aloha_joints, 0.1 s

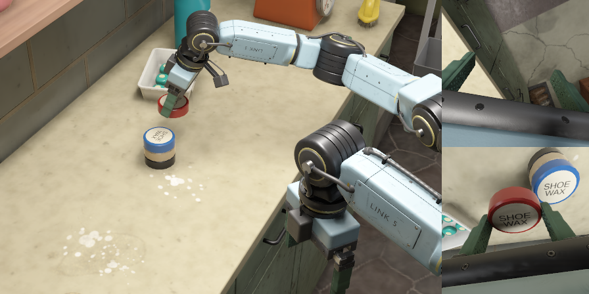R joints -14 79 31 75 -113 85 -156, 345 -740 121, 24 -24 -94, 71 70 0, 70. L joints 116 3 -91 75 115 -97 74, 419 -49 289, 0 0 -100, 0 100 0, 110. Torso joints 306. Camera 881 540 1078, -36 -70 -62, -90 44 2
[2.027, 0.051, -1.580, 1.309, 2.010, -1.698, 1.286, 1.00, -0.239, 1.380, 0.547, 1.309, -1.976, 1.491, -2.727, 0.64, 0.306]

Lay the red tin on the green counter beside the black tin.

[2.027, 0.049, -1.581, 1.307, 2.010, -1.698, 1.285, 1.00, -0.289, 1.283, 0.644, 1.281, -2.062, 1.479, -2.820, 0.50, 0.306]
